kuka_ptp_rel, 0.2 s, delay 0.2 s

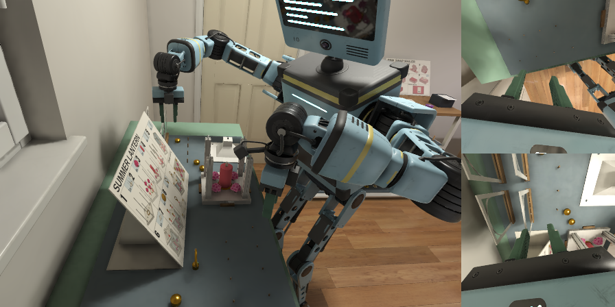R joints 138 45 -119 88 -70 82 -40, 540 -307 1066, 0 0 -100, -97 22 0, 36. L joints 119 52 -85 102 98 -101 2, 483 279 1092, 0 0 -100, -76 -65 0, 47. Torso joints 460. Base. Camera 827 648 1514, -45 -73 -51, -88 47 8

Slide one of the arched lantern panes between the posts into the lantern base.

R: PTP_REL {A1 -0.48, A2 -0.25, A3 -0.10, A4 -1.57, A5 -0.05, A6 -0.09, A7 0.69}
